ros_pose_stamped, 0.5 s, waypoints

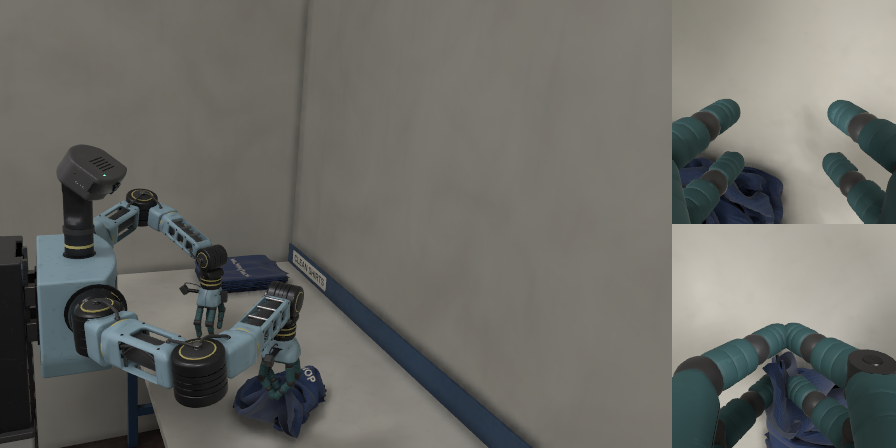R 440 -275 1018, 0 0 -100, -77 64 1, 0, tips 19 -4 131, 19 5 132, -19 8 132, -19 -9 132. L 405 189 950, 0 0 -100, 56 83 0, 50, tips 19 33 131, 19 -33 131, -19 -33 131, -19 33 131. Base. Camera -16 -1368 1750, 44 85 -27, 90 -44 9
right_pose: {position: {x: 0.4404, y: -0.2752, z: 1.0176}, orientation: {x: 0.426, y: -0.905, z: -0.003, w: 0.001}}
right_gripper: {position: 0.0000}
right_thumb: {thumb_x: 0.0186, thumb_y: -0.0037, thumb_z: 0.1311}
right_index: {index_x: 0.0186, index_y: 0.0055, index_z: 0.1321}
right_middle: {middle_x: -0.0186, middle_y: 0.0077, middle_z: 0.1320}
right_ring: {ring_x: -0.0186, ring_y: -0.0089, ring_z: 0.1324}
left_pose: {position: {x: 0.4054, y: 0.1892, z: 0.9504}, orientation: {x: 0.295, y: 0.955, z: 0.001, w: 0.000}}
left_gripper: {position: 0.0498}
left_thumb: {thumb_x: 0.0186, thumb_y: 0.0328, thumb_z: 0.1310}
left_index: {index_x: 0.0186, index_y: -0.0332, index_z: 0.1312}
left_middle: {middle_x: -0.0186, middle_y: -0.0335, middle_z: 0.1313}
left_ring: {ring_x: -0.0186, ring_y: 0.0332, ring_z: 0.1312}
base: {forward: 0.0000, left: 0.0000, turn_left: 0.000}

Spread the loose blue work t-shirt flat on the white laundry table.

right_pose: {position: {x: 0.4460, y: -0.2621, z: 1.0489}, orientation: {x: 0.426, y: -0.904, z: -0.018, w: -0.039}}
right_thumb: {thumb_x: 0.0186, thumb_y: 0.0228, thumb_z: 0.1138}
right_index: {index_x: 0.0186, index_y: -0.0332, index_z: 0.1012}
right_middle: {middle_x: -0.0186, middle_y: -0.0312, middle_z: 0.1022}
right_ring: {ring_x: -0.0186, ring_y: 0.0316, ring_z: 0.1024}
left_pose: {position: {x: 0.4073, y: 0.1956, z: 0.9660}, orientation: {x: 0.321, y: 0.947, z: -0.014, w: 0.017}}
left_gripper: {position: 0.0807}
left_thumb: {thumb_x: 0.0186, thumb_y: 0.0525, thumb_z: 0.1310}
left_index: {index_x: 0.0186, index_y: -0.0533, index_z: 0.1312}
left_middle: {middle_x: -0.0186, middle_y: -0.0536, middle_z: 0.1313}
left_ring: {ring_x: -0.0186, ring_y: 0.0533, ring_z: 0.1312}
base: {forward: 0.0001, left: 0.0000, turn_left: 0.000}
